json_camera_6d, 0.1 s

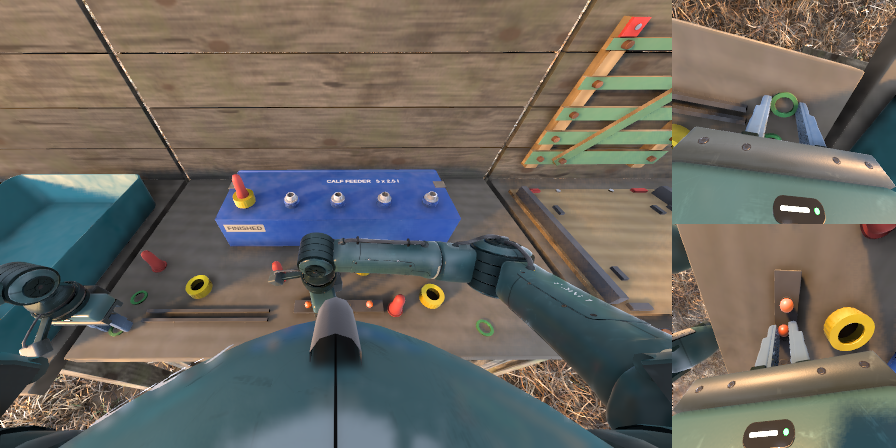R -34 193 540, 0 67 74, -27 -71 65, 15. L -511 236 520, 0 67 74, -100 0 0, 36. Base. Head 0 48. Camera 555, 0 -67 -74
{"right": {"position": [-0.034, 0.193, 0.540], "rotation": [-0.964, 0.194, -0.181, -0.266, -0.714, 0.648], "gripper": 0.015}, "left": {"position": [-0.511, 0.236, 0.520], "rotation": [0.006, 0.741, -0.671, -1.000, 0.005, -0.004], "gripper": 0.036}, "base": [0.000, 0.000, 0.000], "head": [-0.001, 0.835]}

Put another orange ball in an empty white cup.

{"right": {"position": [-0.034, 0.190, 0.538], "rotation": [-0.964, 0.195, -0.181, -0.266, -0.713, 0.648], "gripper": 0.011}, "left": {"position": [-0.511, 0.234, 0.517], "rotation": [0.006, 0.741, -0.672, -1.000, 0.003, -0.006], "gripper": 0.027}, "base": [0.000, 0.000, 0.000], "head": [0.000, 0.833]}
